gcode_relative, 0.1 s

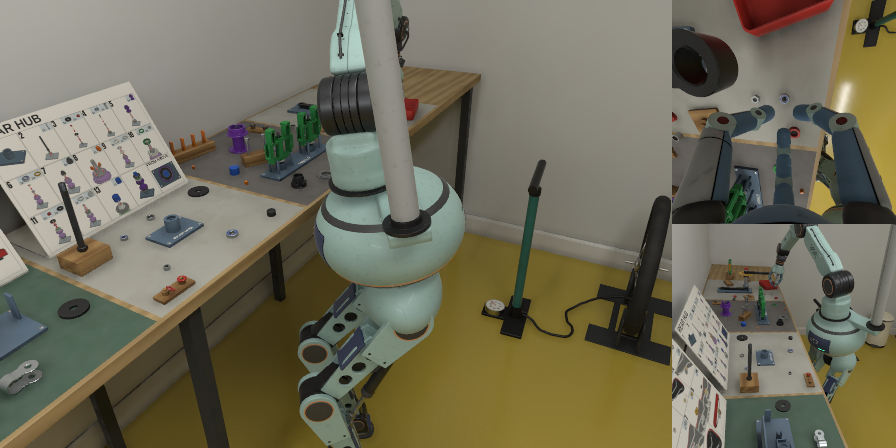R -185 -619 883, 7 -16 -98, -42 89 -18, 26, tips 0 -21 146, 18 10 146, -18 10 147. Base. Camera 54 1052 1428, -3 -86 -50, -100 6 -4

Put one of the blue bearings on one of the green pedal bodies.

G91 G1 X1.8 Y-1.2 Z-13.0 A0.0 B0.0 C0.0 S25.8
